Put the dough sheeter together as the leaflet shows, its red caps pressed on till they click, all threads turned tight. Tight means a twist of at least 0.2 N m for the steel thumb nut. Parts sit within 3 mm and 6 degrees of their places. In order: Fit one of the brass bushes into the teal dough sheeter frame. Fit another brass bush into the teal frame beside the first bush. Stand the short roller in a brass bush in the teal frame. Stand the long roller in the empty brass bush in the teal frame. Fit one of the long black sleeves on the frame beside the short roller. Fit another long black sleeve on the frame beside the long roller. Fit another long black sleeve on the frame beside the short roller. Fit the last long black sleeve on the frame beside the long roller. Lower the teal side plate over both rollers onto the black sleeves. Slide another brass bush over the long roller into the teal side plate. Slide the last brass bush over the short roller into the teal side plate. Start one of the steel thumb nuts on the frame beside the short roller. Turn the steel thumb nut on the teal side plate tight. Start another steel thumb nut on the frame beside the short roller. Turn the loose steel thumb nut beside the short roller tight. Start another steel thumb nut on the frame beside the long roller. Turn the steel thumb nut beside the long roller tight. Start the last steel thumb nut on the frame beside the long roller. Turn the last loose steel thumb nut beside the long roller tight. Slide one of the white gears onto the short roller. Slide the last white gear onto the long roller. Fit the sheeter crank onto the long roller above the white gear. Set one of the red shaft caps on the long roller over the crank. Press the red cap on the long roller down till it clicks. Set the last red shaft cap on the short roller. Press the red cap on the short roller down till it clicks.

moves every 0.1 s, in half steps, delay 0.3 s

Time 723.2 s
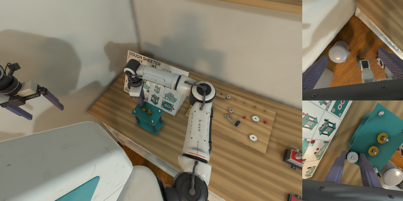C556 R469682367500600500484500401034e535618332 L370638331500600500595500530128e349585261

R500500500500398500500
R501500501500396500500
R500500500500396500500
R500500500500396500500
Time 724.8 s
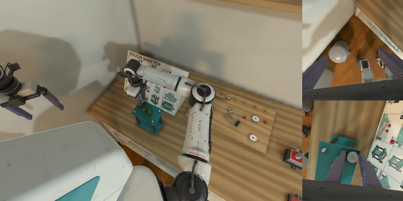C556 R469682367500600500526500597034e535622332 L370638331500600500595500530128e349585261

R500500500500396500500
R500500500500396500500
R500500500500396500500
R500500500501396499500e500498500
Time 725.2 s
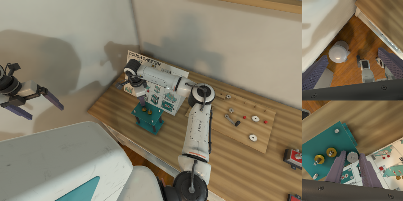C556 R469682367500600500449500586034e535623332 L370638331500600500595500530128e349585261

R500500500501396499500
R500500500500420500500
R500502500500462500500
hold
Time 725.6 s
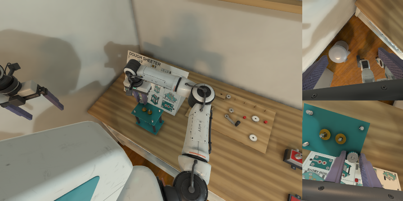C556 R469681367500600500403500523034e535623332 L370638331500600500595500530128e349585261

R500500500
hold
R500500500500500500466
hold
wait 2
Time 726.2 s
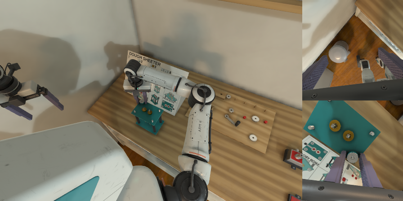C556 R469682367500600500400500506034e535623332 L370638331500600500595500530128e349585261

hold
hold
R500500500500524500500
R500500500500564500500
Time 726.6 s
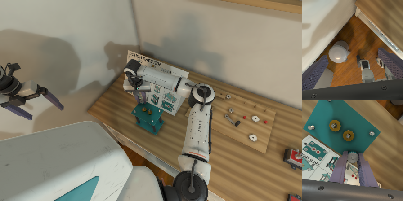C556 R469682367500600500400500506024e535623332 L370638331500600500595500530128e349585261

R500500500499590501500
R500500500499598501500e501492499
R500500500500600500500
R500500500500600500500
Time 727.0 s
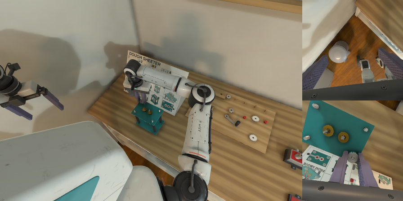C556 R469682367500600500411500546024e535623332 L370638331500600500595500530128e349585261

R500500500500600500500
R500500500500600500500
R500500500500600500500
R500500500500600500500
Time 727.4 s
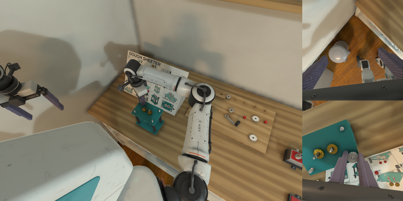C556 R469682367500600500459500591024e535622332 L370638331500600500595500530128e349585261

R500500500500600500500
R500500500500598500500
R500500500500598500500
R500500500501600501500e500490500
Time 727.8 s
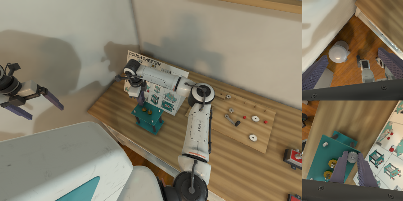C556 R469682367500600500543500590024e535622332 L370638331500600500595500530128e349585261

R500500500501600501500
R500500500500600500500
R500500500500600500500
R500500500500600500500
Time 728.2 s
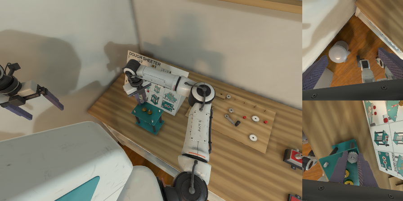C556 R469682367500600500594500535024e535621332 L370638331500600500595500530128e349585261

R500500500500600500500
R500500500500600500500
R500500500500600500500
R500500500500598500500
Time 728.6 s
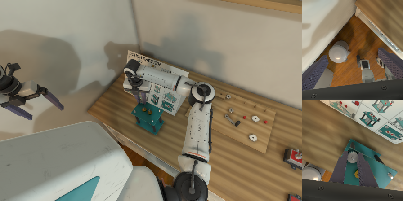C556 R469682367500600500595500469024e535620332 L370638331500600500595500530128e349585261

R500500500501576501500e500492500
R500500500501538501500
hold
hold
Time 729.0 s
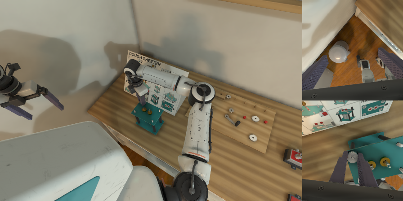C556 R469682367500600500550500413024e535620332 L370638331500600500595500530128e349585261

R500500500500518500500
R500500500500534500500
R500500500500526500500
hold
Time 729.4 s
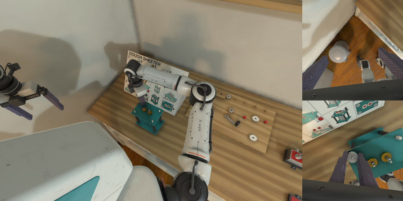C556 R469682367500600500541500409024e536619332 L370638331500600500595500530128e349585261

hold
R501500501500502500518
hold
hold
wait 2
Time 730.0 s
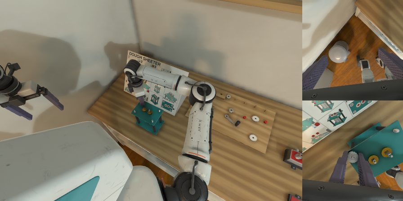C556 R469682367500600500528500404024e535619332 L370638331500600500595500530128e349585261

hold
R499496499
R499486499
R504476499
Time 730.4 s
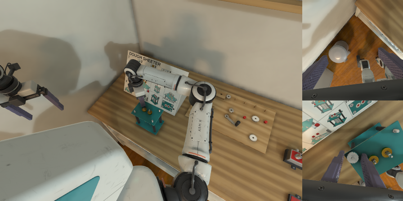C556 R469682368500600500527500404042e536619332 L370638331500600500595500530128e349585261

R525472501500498500500
R552476500500494500500
R579486500500486500500
R598496499500478500500
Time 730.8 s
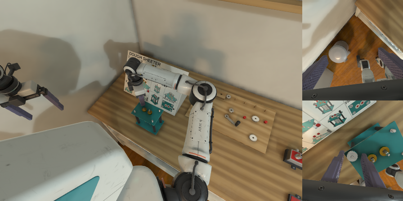C556 R472677367500600500528500404042e537618331 L370638331500600500595500530128e349585261

R603502499499474499500
R603504499499472499500
R603508499499472499500
R602510498500472500500
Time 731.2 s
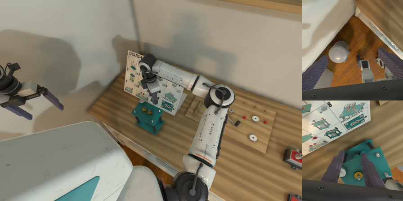C556 R489676367500600501539501408042e549618326 L370638331500600500595500530128e349585261

R602512498500470500500
R603514499499470499500
R603516499499472499500
R602516501500472500500
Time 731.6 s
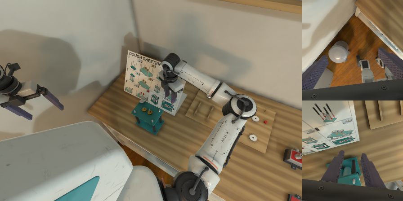C556 R515678367499600500561501421042e568622314 L370638331500600500595500530128e349585261

R600518499501470499500
R602520498500470497500
R600520499499472499500
R599522501500472500500
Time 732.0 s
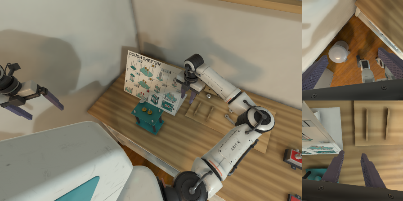C556 R538682367499600500577500436042e577625304 L370638331500600500595500530128e349585261

R600526499501470499500
R600526499501470499500
R599528501500472500500
R599532501500472500500
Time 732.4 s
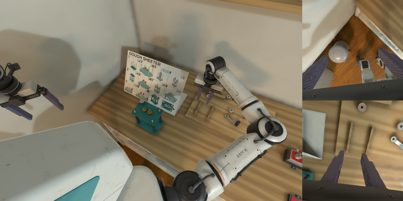C556 R560687367500600500589500455042e583627295 L370638331500600500595500530128e349585261

R598536499501470499500
R595540499501470499500
R589548499500472497500
R582556500500476497500
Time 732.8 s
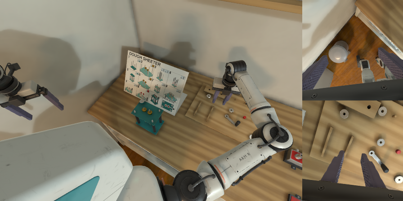C556 R580693367499600500596501473042e584628292 L370638331500600500595500530128e349585261

R562556502501482499500
R540552501501488499500
R518540499e495500510 Le501500501
R506528500
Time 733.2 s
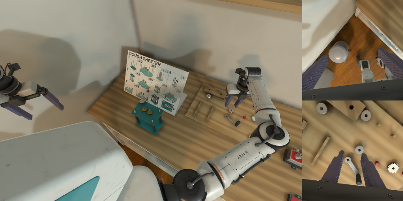C556 R600706367499600500600501493042e583630294 L370638331500600500595500530128e349585261

R501514501
hold
hold
hold
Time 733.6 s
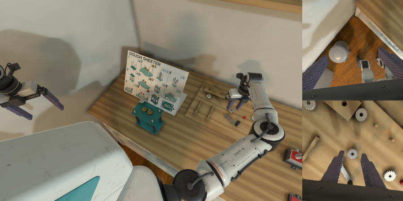C556 R603712367500600500600500496042e582630296 L370638331500600500595500530128e349585261

R499510499
R499522499
R499526499
R500524500
R500516500
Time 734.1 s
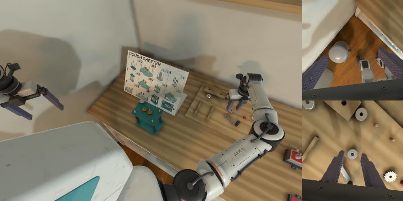C556 R603713367500600500600500496042e582630296 L370638331500600500595500530128e349585261

R500510500
hold
hold
R500500500
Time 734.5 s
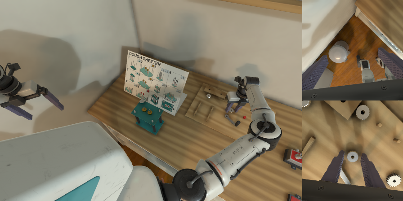C556 R603718366500600500600500496042e582632297 L370638331500600500595500530128e349585261

hold
R500500500500500500460
R500500500500500500460
R500500500500500500460
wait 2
R500500500500500500474
R500498500
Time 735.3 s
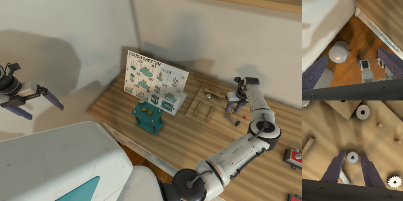C556 R603719366500600500600500496042e582632297 L370638331500600500595500530128e349585261

R500486500
R497472500500498500500
R489456500500496500500
R476444498500492500500
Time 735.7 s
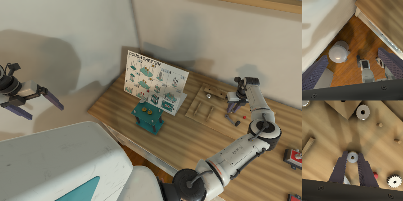C556 R603718366500600500600500496025e582632297 L370638331500600500595500530128e349585261

R456434494500482500500
R437432493499472501500
R425438493499468501500
R421446492499466501500
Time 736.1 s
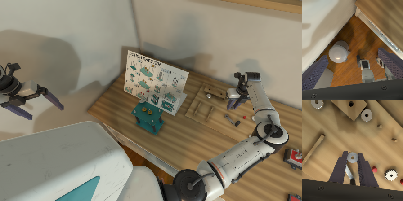C556 R597706366500600501600500504025e585629292 L370638331500600500595500530128e349585261

R417452493499466501500
R414456493499464501500
R413460491499464501500
R411462490499466501500
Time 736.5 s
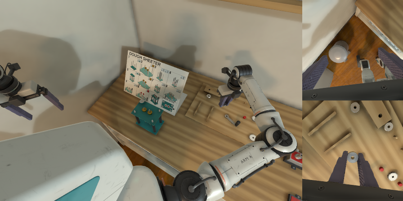C556 R582694365500600501597499526025e586628289 L370638331500600500595500530128e349585261

R410464491499466501500
R408466492499464501500
R408468492500464500500
R410472491500464500500e482486530
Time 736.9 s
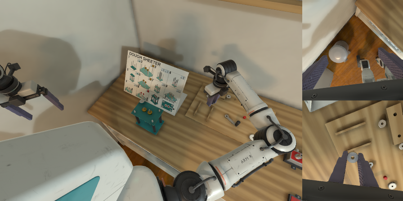C556 R560684362500600500584500554025e585627292 L370638331500600500595500530128e349585261

R410472491499464501500e479482530
R407474491499466501500
R407476491499466501500
R407476491499464501500
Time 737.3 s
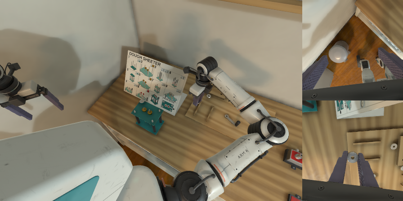C556 R542678361501600500568499573025e582625297 L370638331500600500595500530128e349585261

R407478491501464501500
R407480491501466501500
R407482491499466501500
R405484492499464501500
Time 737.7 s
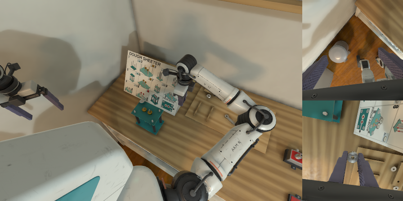C556 R519672358500600500542499591025e573621309 L370638331500600500595500530128e349585261

R405486492500464500500
R404488491500466500500e436480543
R404490491501466501500e436480537
R404494491501466501500
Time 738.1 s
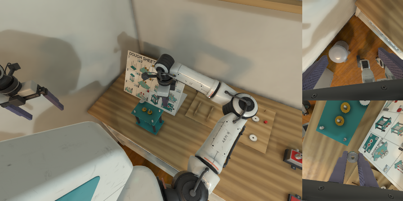C556 R500669357500600500519500598025e564619317 L370638331500600500595500530128e349585261

R404502491499466501500
R404510491499470501500
R421520492501478501500
R444526495501488501500
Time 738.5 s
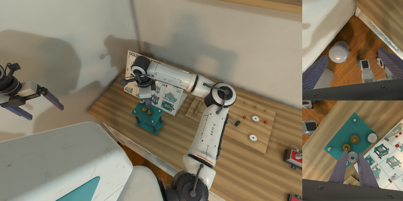C556 R476667354501600500489501599025e544615328 L370638331500600500595500530128e349585261

R470528498
R490526498501498501500
R500514500
hold
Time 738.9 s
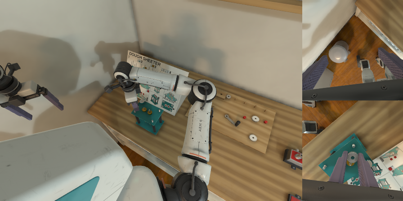C556 R463673353500600500479500598025e534617332 L370638331500600500595500530128e349585261

R500500500
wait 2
R493502498
R486506497
R486510497
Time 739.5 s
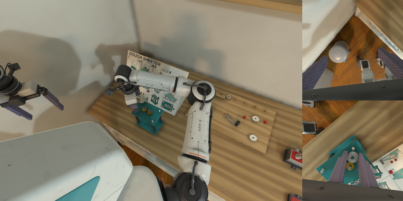C556 R462675353500600500478500598025e534618332 L370638331500600500595500530128e349585261

R490512498
R496512498
R500510500
R500512500
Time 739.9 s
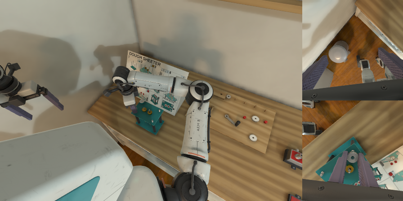C556 R460676352500600500478500598025e532618332 L370638331500600500595500530128e349585261

R500514500
R500512500
R500510500500508500500
R500506500500546500500
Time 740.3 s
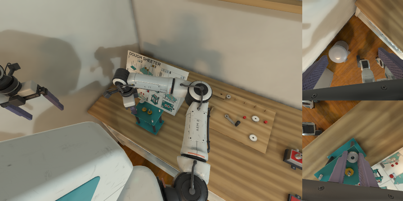C556 R460679352500600500478500598025e532620333 L370638331500600500595500530128e349585261

R500502500499586501500e497490500
R500502500499604501500
R500502500500608500500
R500502500500608500500
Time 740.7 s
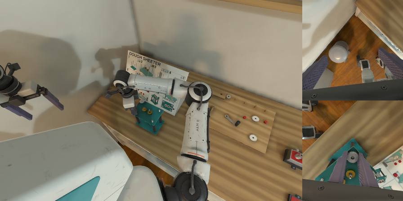C556 R460681352500600500493500600025e532620333 L370638331500600500595500530128e349585261

R500502500500608500500
R500502500500608500500
R500502500499608501500
R500502500499608501500e501492499
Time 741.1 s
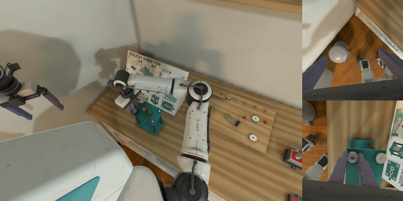C556 R460681352500600500568500573025e532618332 L370638331500600500595500530128e349585261

R500502500500608500500
R500502500500606500500
R500502500500606500500
R500502500500608500500
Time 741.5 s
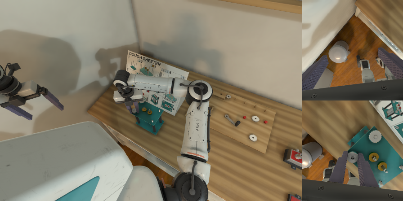C556 R460681352500600500600500499025e532617332 L370638331500600500595500530128e349585261

R500502500500608500500e499488499
R500502500500608500500
R500502500500600500500
R500502500500562500500
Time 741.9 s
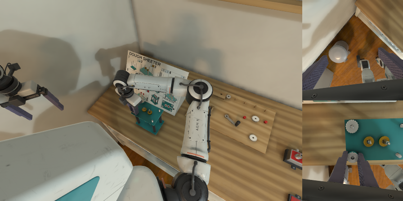C556 R460681352500600500567500426025e532616332 L370638331500600500595500530128e349585261

hold
hold
R500502500500500500500
hold
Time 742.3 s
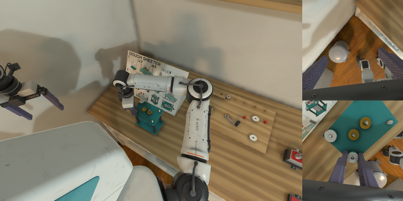C556 R460681352500600500506500400025e532614332 L370638331500600500595500530128e349585261

R500502500500498500510
R500502500500498500509
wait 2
R500500500500492500500
R500498500500454500500
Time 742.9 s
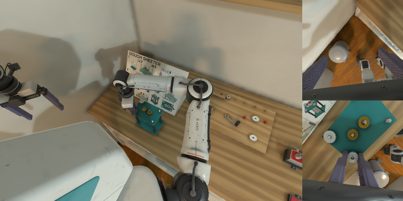C556 R460681352500600500504500400028e532614332 L370638331500600500595500530128e349585261

R501498501500412500500
R501500501500394500500
R500500500500392500500
R500500500500392500500
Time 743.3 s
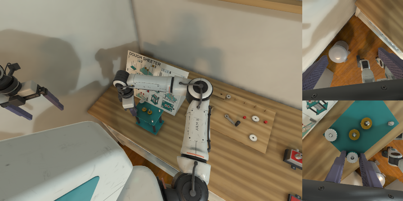C556 R459681352500600500520500402034e532615332 L370638331500600500595500530128e349585261

R500500500500392500500e500502500
R500500500500392500500
R499500499500392500500
R500500500500392500500
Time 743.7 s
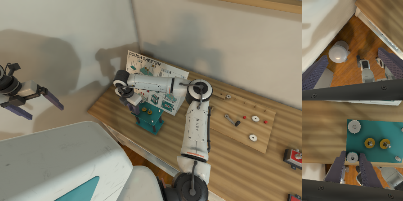C556 R460681352500600500585500448034e532617332 L370638331500600500595500530128e349585261

R500500500500390500500
R500500500500390500500
R500500500500392500500
R500500500500392500500e504500499
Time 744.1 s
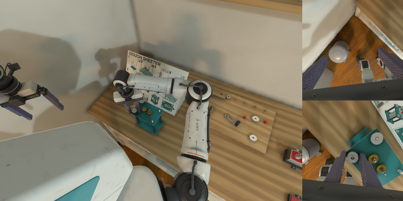C556 R460681352500600500596500528034e532618332 L370638331500600500595500530128e349585261

R500500500500392500500
R500498500500392500500
R500500500500392500500
R500500500500392500500
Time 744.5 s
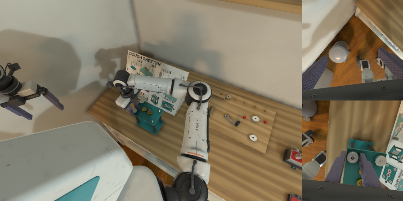C556 R460681352500600500543500590034e532619333 L370638331500600500595500530128e349585261

R500500500500392500500
R500500500500392500500
R500500500500392500500
R500500500500392500500e500500500
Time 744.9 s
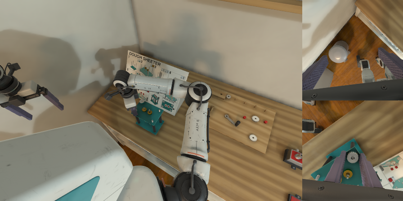C556 R460681352500600500453500588034e532621333 L370638331500600500595500530128e349585261

R500500500500392500500
R500500500501392499500
R500500500501390499500
R499500501500390500500
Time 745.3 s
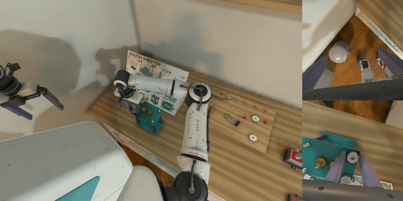C556 R460681352500600500403500524034e532622333 L370638331500600500595500530128e349585261

R500500500500392500500
R500500500501392499500
R500500500501400499500e500496500
R500500500499438499500
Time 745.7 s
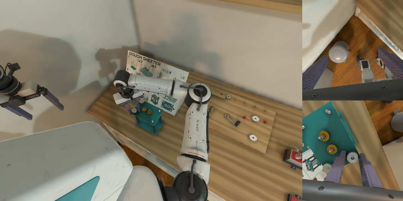C556 R460681352500600500412500453034e532623333 L370638331500600500595500530128e349585261

hold
R500500500500498500500
R500500500
R500500500500500500466
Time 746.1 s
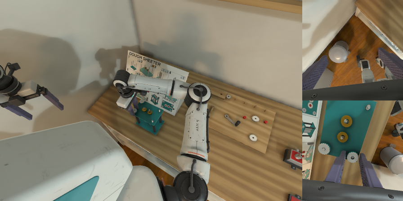C556 R460681352500600500461500408034e532622333 L370638331500600500595500530128e349585261

hold
hold
hold
hold
